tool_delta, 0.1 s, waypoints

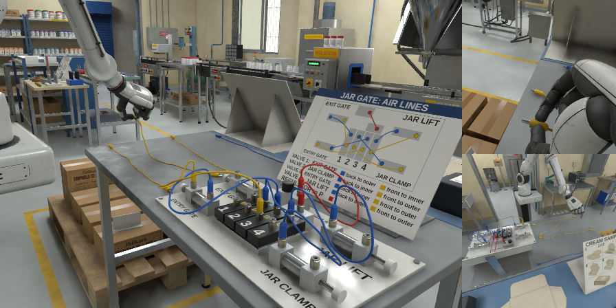R -359 285 1357, -22 87 44, 84 -6 54, 0, tips 25 52 154, 26 78 156, 10 64 89, -14 61 79, -31 59 72. Base. Camera 390, 1 29 96, 100 -2 0

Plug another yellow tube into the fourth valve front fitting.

R495495559501499501500t504523487i504480488m500499500r500500500l501499501 B500500500
